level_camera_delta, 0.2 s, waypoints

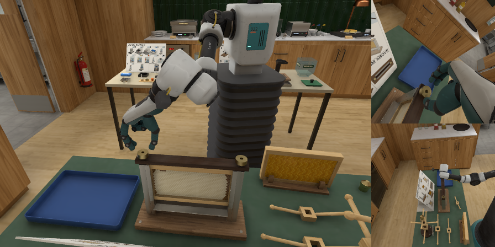R -120 325 453, 0 100 0, -99 0 12, 36, tips 16 22 124, 23 72 125, 6 73 124, -10 40 65, -22 39 59. Base. Camera 599, -1 50 87, 100 2 0

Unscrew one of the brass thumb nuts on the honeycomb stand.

R500499500500500500499t499496501i500503501m500503501r500500500l500500501 B500500500
